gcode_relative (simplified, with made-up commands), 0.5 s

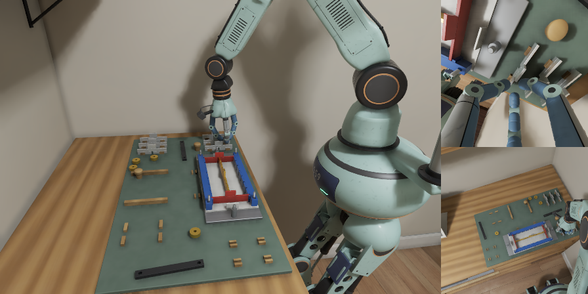R 362 -200 914, -11 0 -99, 1 -100 0, 17, tips 0 -16 146, 14 8 147, -14 8 146. Base. Camera 524 690 1353, -14 -87 -47, -99 15 2

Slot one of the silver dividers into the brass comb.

G91 G1 X0.0 Y0.0 Z-21.5 A0.0 B0.0 C0.0 S14.5
M100 (thumb) 0.0 1.3 0.0
M100 (index) -1.9 -1.0 0.8
M100 (middle) 2.1 -1.0 0.0
